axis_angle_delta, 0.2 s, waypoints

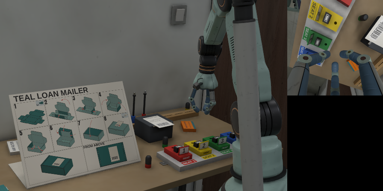R 242 -296 153, 0 0 -100, 88 -48 0, 26, tips 0 -22 147, 18 11 146, -18 10 146. Base. Camera -343 1221 702, 47 -83 -30, -86 -50 5

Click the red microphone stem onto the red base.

position: 5.0 -0.9 1.5; rotation: -0.17 -0.20 -0.96 1.9; gripper: 2.6; thumb: 0.0 0.0 -0.1; index: 0.0 0.0 0.0; middle: 0.0 0.0 0.0
